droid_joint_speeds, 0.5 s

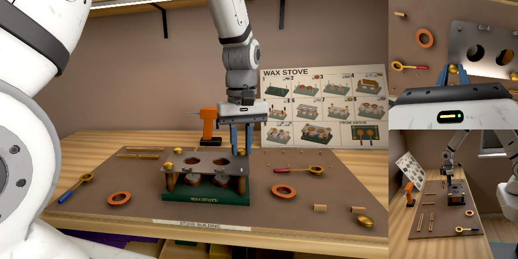R joints 15 31 113 0 36 144, 530 -128 101, 0 0 -100, -36 93 0, 24. Torso joints 587. Base. Camera -13 -204 329, 90 33 -30, 32 -94 -6

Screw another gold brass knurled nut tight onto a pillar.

[0.00, 0.00, 0.00, 0.00, 0.00, 0.69, 0.65, 0.000, 0.000, 0.000, 0.000]
